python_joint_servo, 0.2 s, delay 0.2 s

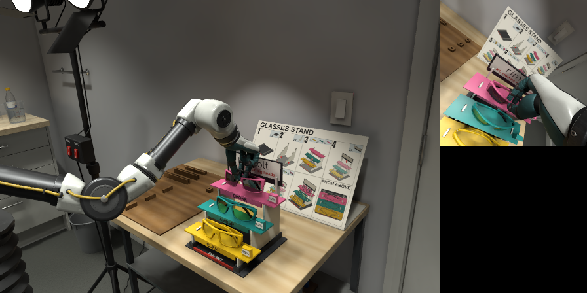R joints 54 44 70 35 -88 -5, 568 -570 209, 0 0 -100, 98 -19 0, 2, tips 14 38 124, 24 54 125, 6 54 125, -10 42 57, -22 41 52. Torso joints 314. Base. Camera -175 -1000 582, 79 52 -31, 54 -84 -5
arm.servo_j([0.951, 0.762, 1.226, 0.615, -1.544, -0.080])
arm.gripper.move(0.002)
arm.move_thumb(0.014, 0.038, 0.124)
arm.move_index(0.024, 0.054, 0.125)
arm.move_middle(0.006, 0.054, 0.125)
arm.move_ring(-0.010, 0.042, 0.057)
arm.move_little(-0.022, 0.041, 0.052)
torso.move(0.314)
base.move(0.000, 0.000, 0.000)

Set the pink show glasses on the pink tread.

arm.servo_j([0.939, 0.766, 1.228, 0.620, -1.526, -0.079])
arm.gripper.move(0.000)
arm.move_thumb(0.015, 0.044, 0.122)
arm.move_index(0.023, 0.052, 0.124)
arm.move_middle(0.006, 0.051, 0.124)
arm.move_ring(-0.011, 0.043, 0.057)
arm.move_little(-0.021, 0.041, 0.052)
